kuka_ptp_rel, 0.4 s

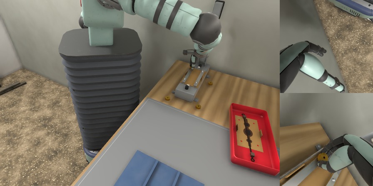R joints 68 49 -93 94 91 -28 -6, 450 -98 839, 0 -1 -100, 35 94 -1, 17, tips 13 26 104, 20 55 105, 5 55 104. L joints -29 10 0 51 0 -30 0, -103 383 500, -68 30 -67, -70 0 71, 81, tips 13 10 103, 18 -89 104, 3 -89 105. Torso joints 310. Base. Camera -2 -906 1366, 15 75 -64, 98 -17 3

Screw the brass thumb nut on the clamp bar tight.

R: PTP_REL {A1 -19.84, A2 -4.49, A3 22.68, A4 11.17, A5 -41.97, A6 -37.34, A7 73.03}
R: GRIP(2.0)
R: SET_thumb({thumb_x 0.0, thumb_y -2.6, thumb_z 1.0})
R: SET_index({index_x -0.2, index_y 1.9, index_z -0.1})
R: SET_middle({middle_x 0.3, middle_y 0.9, middle_z 0.0})
L: PTP_REL {A1 0.04, A2 0.05, A3 -0.04, A4 -0.12, A5 0.06, A6 0.13, A7 -0.05}
